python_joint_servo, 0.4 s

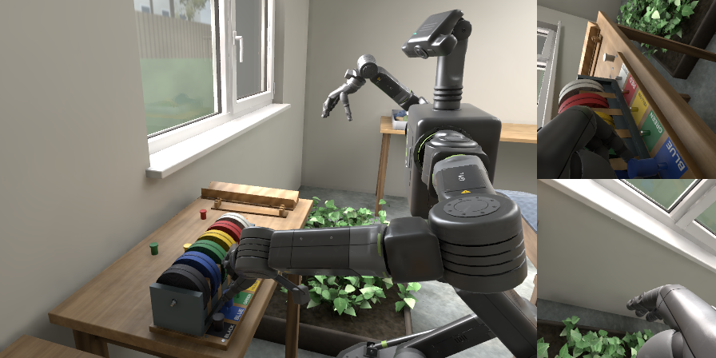R joints 116 98 -73 123 -99 99 -136, 329 -469 305, 0 0 -100, 91 -42 0, 96, tips 15 -12 123, 21 106 124, 4 106 125, -13 107 122, -28 104 102. L joints 92 89 -105 100 135 -43 -118, 440 408 67, 57 -1 -82, 1 100 0, 9, tips 17 -29 124, 15 -62 126, 6 -45 63, -10 -43 56, -22 -42 51. Torso joints 255. Base. Camera 191 988 534, 26 -91 -33, -96 -28 1
right.servo_j([2.018, 1.704, -1.272, 2.140, -1.736, 1.728, -2.371])
right.gripper.move(0.096)
right.move_thumb(0.015, -0.012, 0.123)
right.move_index(0.021, 0.106, 0.124)
right.move_middle(0.004, 0.106, 0.125)
right.move_ring(-0.013, 0.107, 0.122)
right.move_little(-0.028, 0.104, 0.102)
left.servo_j([1.606, 1.554, -1.837, 1.743, 2.349, -0.756, -2.061])
left.gripper.move(0.009)
left.move_thumb(0.017, -0.029, 0.124)
left.move_index(0.015, -0.062, 0.126)
left.move_middle(0.006, -0.045, 0.063)
left.move_ring(-0.010, -0.043, 0.056)
left.move_little(-0.022, -0.042, 0.051)
torso.move(0.255)
base.move(0.000, 0.000, 0.000)

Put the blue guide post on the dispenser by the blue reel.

left.servo_j([1.583, 1.547, -1.848, 1.736, 2.377, -0.727, -2.106])
left.gripper.move(0.000)
left.move_thumb(0.017, -0.043, 0.120)
left.move_index(0.018, -0.047, 0.121)
left.move_little(-0.021, -0.042, 0.051)
